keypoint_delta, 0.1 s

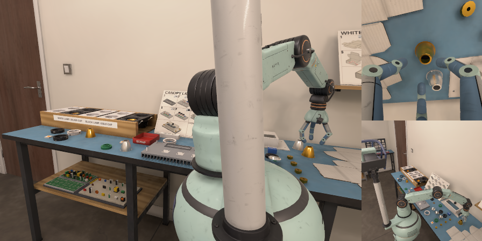R 645 270 866, 4 100 3, -54 0 84, 61, tips 0 -39 147, 33 19 147, -34 19 147. Base. Camera 1150, 1 22 98, 100 -3 0

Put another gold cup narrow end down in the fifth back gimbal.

R494519496489500498493500491t500501500i499500500m501500500
